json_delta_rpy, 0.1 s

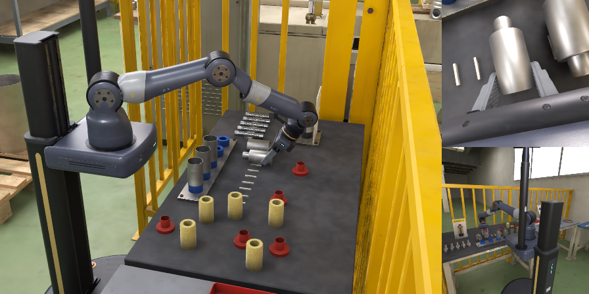R 543 231 26, -57 0 -82, 1 100 0, 48. Base. Camera 813 -1412 908, -23 86 -45, 97 26 0

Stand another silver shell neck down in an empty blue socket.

{"arm": {"position": {"x": -0.4, "y": 0.0, "z": 6.4}, "rotation": {"roll": 0.0, "pitch": -0.3, "yaw": -0.2}, "grip": 0.35}}
